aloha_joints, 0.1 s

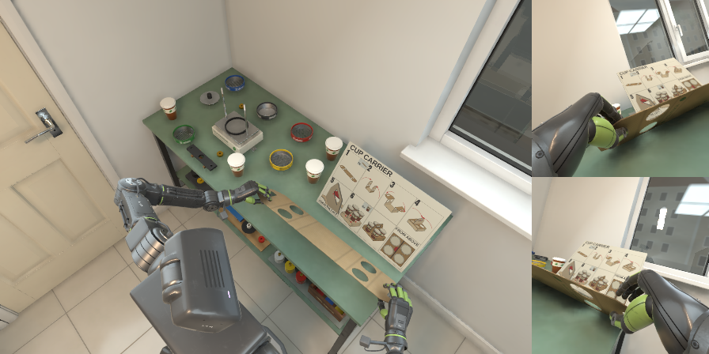R joints -4 36 0 98 109 -30 -53, 501 -256 98, 49 59 -64, 73 13 67, 31, tips 15 26 124, 21 71 125, 4 73 125, -12 74 122, -28 76 109. L joints 26 70 -66 99 67 27 16, 493 273 92, 55 -54 -64, -71 9 -70, 0, tips 15 -40 124, 19 -52 125, 4 -52 125, -13 -47 122, -27 -48 109. Torso joints 433. Base. Camera -12 -273 1266, 40 43 -81, 71 -70 -3
[0.459, 1.229, -1.147, 1.719, 1.178, 0.480, 0.276, 0.00, 0.015, -0.040, 0.124, 0.019, -0.052, 0.125, 0.004, -0.052, 0.125, -0.013, -0.047, 0.122, -0.027, -0.048, 0.109, -0.071, 0.625, 0.007, 1.703, 1.904, -0.528, -0.920, 0.33, 0.015, 0.026, 0.124, 0.021, 0.071, 0.125, 0.004, 0.073, 0.125, -0.012, 0.074, 0.122, -0.028, 0.076, 0.109, 0.433, 0.000, 0.000, 0.000]

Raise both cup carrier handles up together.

[0.459, 1.229, -1.147, 1.720, 1.178, 0.478, 0.276, 0.00, 0.017, -0.064, 0.112, 0.019, -0.036, 0.118, 0.004, -0.045, 0.121, -0.013, -0.047, 0.122, -0.027, -0.047, 0.109, -0.055, 0.605, -0.008, 1.684, 1.894, -0.525, -0.933, 0.40, 0.015, 0.020, 0.124, 0.021, 0.073, 0.126, 0.004, 0.074, 0.125, -0.012, 0.074, 0.122, -0.028, 0.076, 0.109, 0.433, 0.000, 0.000, 0.000]
